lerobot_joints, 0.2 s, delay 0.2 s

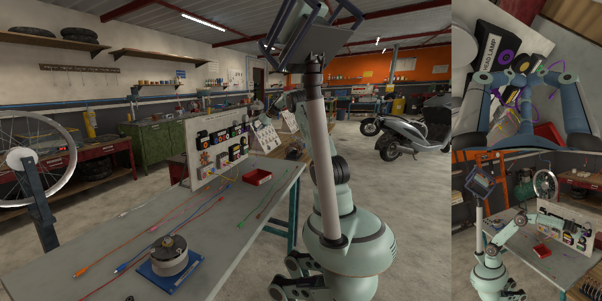R joints 47 29 66 -128 -56 -73, 576 -396 1045, 70 7 -71, -71 -8 -70, 1, tips 0 -9 130, 7 3 132, -9 3 133. Torso joints 142. Base. Camera -240 876 1333, 63 -72 -28, -76 -65 -5
{"j1.pos": 47.3, "j2.pos": 28.9, "j3.pos": 65.8, "j4.pos": -127.9, "j5.pos": -56.2, "j6.pos": -73.0, "grip.pos": 1, "thumb_x.pos": 0.0, "thumb_y.pos": -8.6, "thumb_z.pos": 130.3, "index_x.pos": 7.3, "index_y.pos": 2.9, "index_z.pos": 132.2, "middle_x.pos": -9.0, "middle_y.pos": 3.3, "middle_z.pos": 133.2, "t1.pos": 141.8, "forward.pos": 0.0, "left.pos": 0.0, "turn_left.pos": 0.0}

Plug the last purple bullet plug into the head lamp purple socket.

{"j1.pos": 49.4, "j2.pos": 24.2, "j3.pos": 71.3, "j4.pos": -131.1, "j5.pos": -62.0, "j6.pos": -83.9, "grip.pos": 16, "thumb_x.pos": 0.0, "thumb_y.pos": -19.0, "thumb_z.pos": 132.5, "index_x.pos": 16.4, "index_y.pos": 8.9, "index_z.pos": 132.2, "middle_x.pos": -17.1, "middle_y.pos": 10.0, "middle_z.pos": 132.5, "t1.pos": 141.8, "forward.pos": 0.0, "left.pos": 0.0, "turn_left.pos": 0.0}
